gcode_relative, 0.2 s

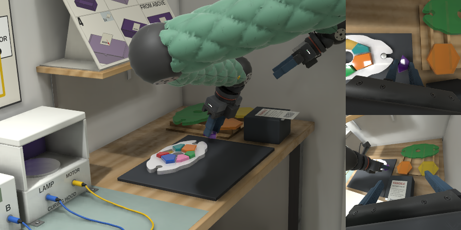R 497 -382 188, 77 24 -59, 21 -97 -11, 110. L 652 -206 47, 39 -17 -90, -41 -91 0, 27. Camera 175 1313 578, 35 -89 -29, -93 -35 -4

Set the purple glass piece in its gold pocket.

T1 G91 G1 X0.0 Y-0.1 Z0.0
T2 G91 G1 X4.8 Y8.0 Z13.9 A-0.2 B-0.7 C-5.4 S0.0
